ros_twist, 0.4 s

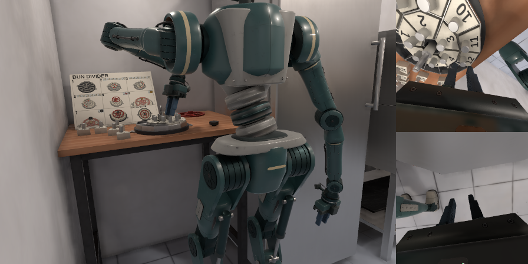R 77 -428 442, 24 2 -97, 7 -100 0, 30. L 363 173 964, -13 33 -93, -93 -37 0, 23. Base. Camera -743 468 1131, 91 -35 -22, -36 -93 -4

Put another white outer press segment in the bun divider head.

right_twist: {linear: {x: 0.000, y: 0.000, z: 0.000}, angular: {x: 0.00, y: 0.00, z: 0.00}}
right_gripper: {position: 0.030}
left_twist: {linear: {x: 0.082, y: 0.143, z: 0.022}, angular: {x: -0.19, y: -0.07, z: 0.00}}
left_gripper: {position: 0.030}
cmd_vel: {linear: {x: 0.000, y: 0.000}, angular: {z: 0.000}}
